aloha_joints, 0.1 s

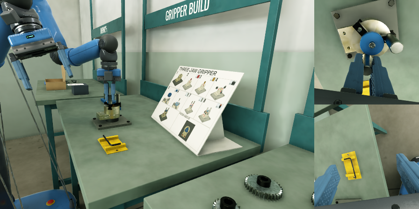R joints 26 -6 140 0 -110 -136, 392 -367 239, 38 -18 -91, -88 -36 -30, 94. L joints -34 26 80 0 -106 -52, 499 -69 128, 0 0 -100, 100 6 0, 16. Torso joints 805. Base. Camera 640 -897 305, 8 97 -24, 100 -7 3
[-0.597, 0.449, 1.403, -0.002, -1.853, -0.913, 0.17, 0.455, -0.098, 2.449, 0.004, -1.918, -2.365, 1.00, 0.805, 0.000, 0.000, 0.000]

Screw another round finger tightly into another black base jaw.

[-0.597, 0.450, 1.401, -0.002, -1.851, -1.392, 0.00, 0.455, -0.098, 2.448, 0.004, -1.918, -2.365, 1.00, 0.805, 0.000, 0.000, 0.000]
